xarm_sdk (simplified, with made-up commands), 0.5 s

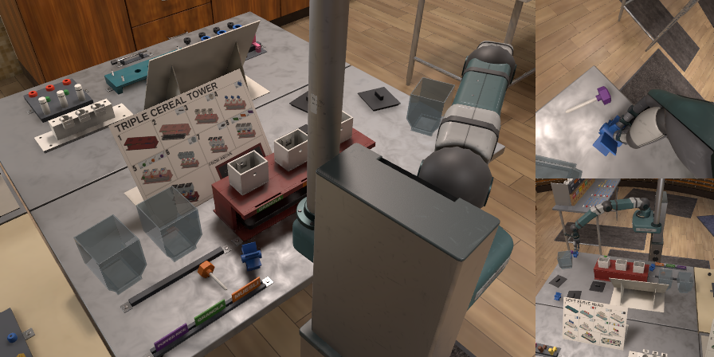R 688 264 869, 4 60 -80, -6 -80 -60, 0, tips 15 38 124, 21 53 126, 4 53 125. Base. Camera -562 -256 1811, 50 56 -66, 73 -69 -4
arm.set_servo_cartesian([688.4, 264.4, 869.2, -143.1, 0.2, -4.4])
arm.set_gripper_position(0)
arm.move_thumb(15.3, 38.4, 124.5)
arm.move_index(20.9, 53.1, 125.6)
arm.move_middle(3.8, 53.5, 125.3)
base.move(0.0, 0.0, 0.0)

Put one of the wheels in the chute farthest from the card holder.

arm.set_servo_cartesian([688.6, 264.0, 894.6, -143.1, 0.2, -4.4])
arm.move_thumb(15.5, 47.5, 121.2)
arm.move_index(20.3, 47.1, 123.3)
arm.move_middle(4.5, 49.7, 123.5)
base.move(-0.1, 0.0, 0.0)
